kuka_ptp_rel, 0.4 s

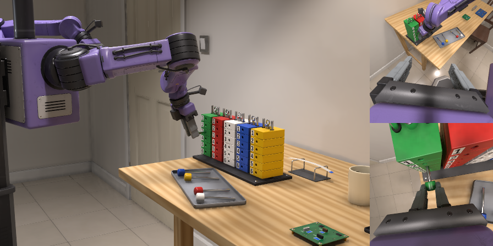R joints 106 44 60 104 -88 -71 -78, 573 -193 107, 40 -5 -92, -25 -97 -6, 23. L joints 136 66 67 137 104 48 -15, 391 54 342, 28 -70 -66, -93 -36 -1, 94. Torso joints 755. Camera -651 -1411 484, 68 70 -19, 72 -70 0

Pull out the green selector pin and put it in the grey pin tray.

R: PTP_REL {A1 2.72, A2 2.24, A3 -2.38, A4 10.68, A5 -2.72, A6 -2.59, A7 9.31}
R: GRIP(0.4)
L: PTP_REL {A1 -0.33, A2 -0.33, A3 -0.13, A4 -0.38, A5 0.03, A6 -0.22, A7 -0.17}
